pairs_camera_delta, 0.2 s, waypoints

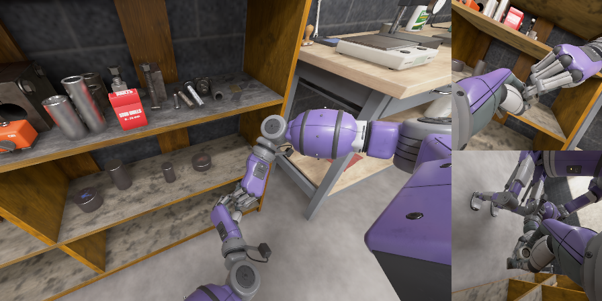R 36 139 543, -53 59 61, -9 67 -74, 15, tips 15 25 124, 15 67 125, 7 44 68, -10 41 60. L 30 151 576, 37 -34 86, 81 58 -12, 0, tips 16 -45 122, 24 -52 125, 5 -47 122, -10 -43 56. Head -36 42. Camera 1083, 0 -74 -67

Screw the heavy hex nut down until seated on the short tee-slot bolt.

R: position x=+2 y=-2 z=-1 rotation rx=+0.0 ry=+0.2 rz=+0.1 grip=-15 thumb thumb_x=+2 thumb_y=+21 thumb_z=-6 index index_x=+3 index_y=-22 index_z=-7 middle middle_x=+0 middle_y=+0 middle_z=-4 ring ring_x=+0 ring_y=+1 ring_z=-2 | L: position x=+0 y=+0 z=-1 rotation rx=-0.1 ry=-0.1 rz=+0.1 thumb thumb_x=+0 thumb_y=+2 thumb_z=+0 index index_x=+0 index_y=-2 index_z=+0 middle middle_x=-1 middle_y=-2 middle_z=+1 ring ring_x=+0 ring_y=+0 ring_z=+0 | head pan=+0.6 tilt=-0.5
